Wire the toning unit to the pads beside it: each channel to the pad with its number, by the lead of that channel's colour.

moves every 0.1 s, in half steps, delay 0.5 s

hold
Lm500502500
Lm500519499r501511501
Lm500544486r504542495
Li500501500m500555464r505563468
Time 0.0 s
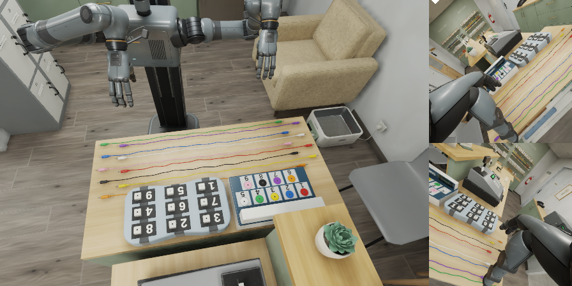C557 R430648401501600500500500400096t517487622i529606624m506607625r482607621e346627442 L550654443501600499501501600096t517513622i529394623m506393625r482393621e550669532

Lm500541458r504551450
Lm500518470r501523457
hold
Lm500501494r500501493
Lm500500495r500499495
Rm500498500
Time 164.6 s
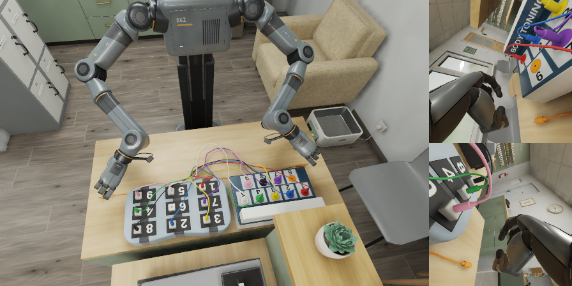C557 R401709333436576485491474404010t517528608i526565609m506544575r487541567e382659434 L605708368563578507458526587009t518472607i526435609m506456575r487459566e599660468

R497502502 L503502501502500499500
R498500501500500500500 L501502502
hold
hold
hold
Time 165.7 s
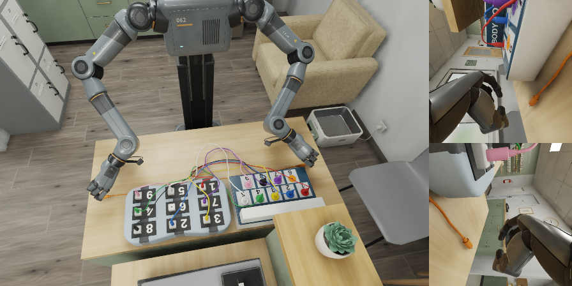C557 R390717335425564483502477403010t517528608i526565609m506544575r487541567e379657437 L610717373576564508471523593009t518472607i526435609m506456575r487459566e600660469

L501500502501562494500e528444539
L501498502501560494500
L503500501502552496500
L503500501502544496500
L500500500502540496500
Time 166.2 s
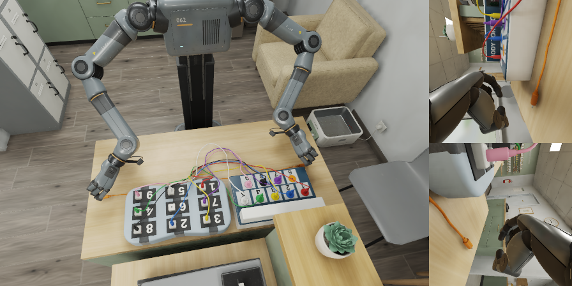C557 R390717335425564483502477403010t517528608i526565609m506544575r487541567e379657437 L610716372577560479510522597009t518472607i526435609m506456575r487459566e606653478

L500500500502536496500e505478504
L503500501503532498500
L504500499503532498500e507444467
L503502501502532496500
L504500499502538496500
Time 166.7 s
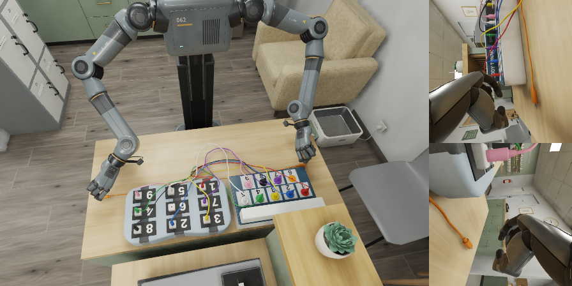C557 R390717335425564483502477403010t517528608i526565609m506544575r487541567e379657437 L609715371561557445556518581009t518472607i526435609m506456575r487459566e611642487

R500500500 L502506499505544497500e494458447
L504524495505534497500e489484443
L502548492503516498500e485514443
L500558488500506500500
L501554487
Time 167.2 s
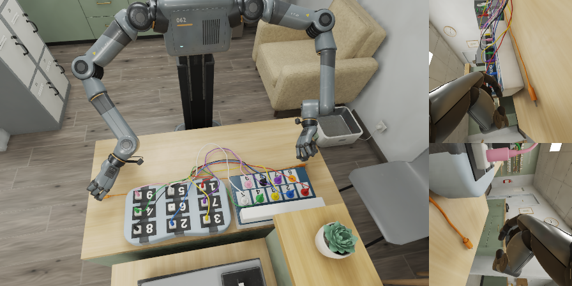C557 R390717335425565483502477403010t517528608i526565609m506544575r487541567e379657437 L609716370544555429579514559009t518472607i526435609m506456575r487459566e613632482

L501546494
L501534497
L499524506
L496514512
L497508521
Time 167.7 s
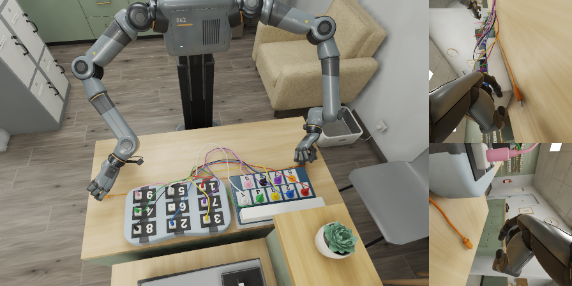C557 R390717335425565483502477403010t517528608i526565609m506544575r487541567e379657437 L610727368529556422590511542009t518472607i526435609m506456575r487459566e609631468

L497504528
L497500521
Lt500501500
hold
hold
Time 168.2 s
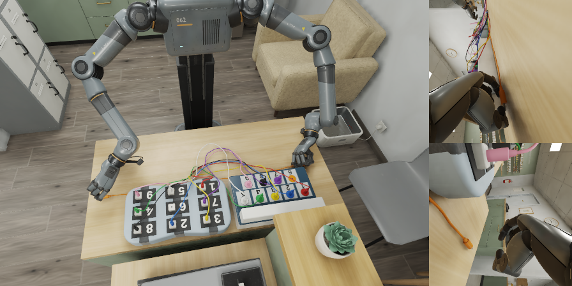C557 R390717335425565483502477403010t517528608i526565609m506544575r487541567e379657437 L609734369529556422590511542009t517472607i526435609m506456575r487459566e607638465

hold
L497500514
L495498525
L497486521
L499472510500496500500
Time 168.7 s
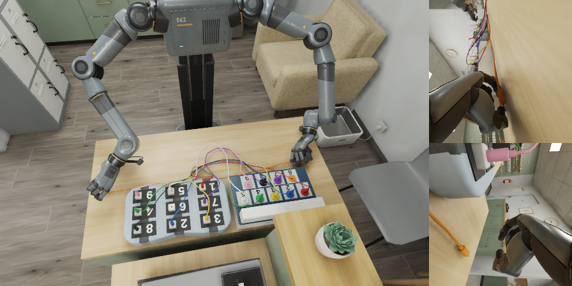C557 R390717335425565483502477403010t517528608i526565609m506544575r487541567e379657437 L609734373529556423590511542010t517472607i526435609m506456575r487459566e608637468

L501466502498484501500
L497468499498472504500
L496476501496460505500
L496482501496452505500e504544564
L497486502496450505500e496564572
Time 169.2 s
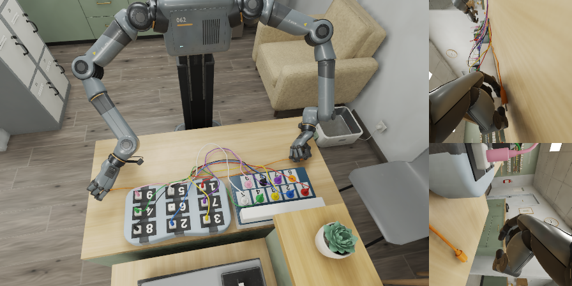C557 R390717335425564483502477403010t517528608i526565609m506544575r487541567e379657437 L608732377530556423590511543010t517472607i526435609m506456575r487459566e610636471

L499486503496452505500e489568560
L501486502496452505500e486558533
L500488500496446505500e485546507
L498488501495440503500e484542487
L497488502498438504500e479546475
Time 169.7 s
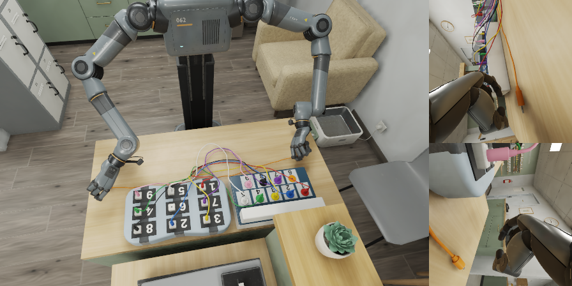C557 R390717335425565483502477403010t517528608i526565609m506544575r487541567e379657437 L608725377552557436570515570010t517472607i526435609m506456575r487459566e612637483

L495486503498438504500e474550467
L495484503496436505500e467554460
L494482502496436505500e462556453
L496484501498444504500
L494484499497450502500
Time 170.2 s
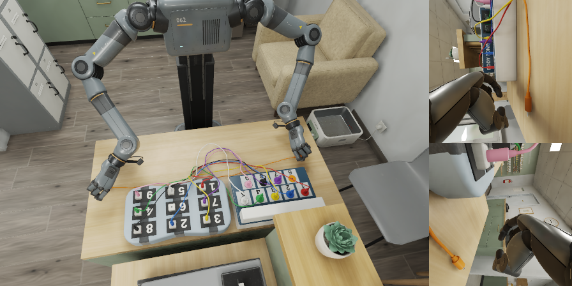C557 R390717335425565483502477403010t517528608i526565609m506544575r487541567e379657437 L608721378573559466527521594010t517472607i526435609m506456575r487459566e609651489

L496488501498462501500
L496492501498476501500
L497494499498486501500
L500496500500492500500
L500498500499494498500
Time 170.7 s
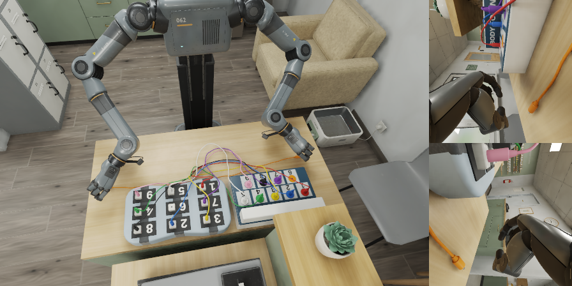C557 R390717335425565483502477403010t517528608i526565609m506544575r487541567e379657437 L608718380577563507472523593010t517472607i526435609m506456575r487459566e600664479

hold
hold
hold
hold
R500516514500504500500 L501518504501508502500
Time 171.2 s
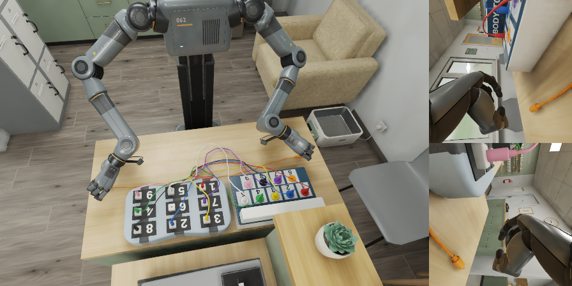C557 R390717335425564483502477403010t517528608i526565609m506544575r487541567e379657437 L607716381574564520456523587010t517472607i526435609m506456575r487459566e595669473

R500534526500510500500 L501538509501516502500
R500544533498512501500 L502548513500520500500
R500544533498512501500 L502550513500522500500
R500544529500510500500 L502546511500518500500e508494516
R500540522500508500500 L502540506500512500500
R499534513501506502500 L499532503
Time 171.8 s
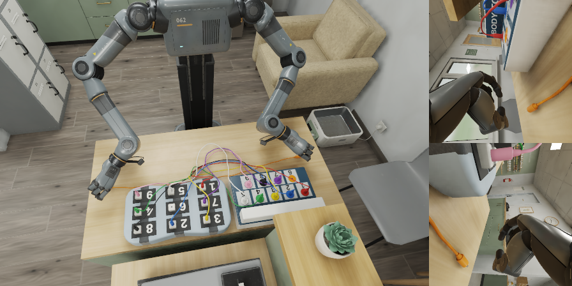C557 R390720337425565485500477403010t517528608i526565609m506544575r487541567e379658438 L607719381574565518459523588010t517472607i526435609m506456575r487459566e595669474

R499528506 L499526503
R498524501 L498520501
R500520500 L500518500
R502510499 L500510500500502500500
R500504500
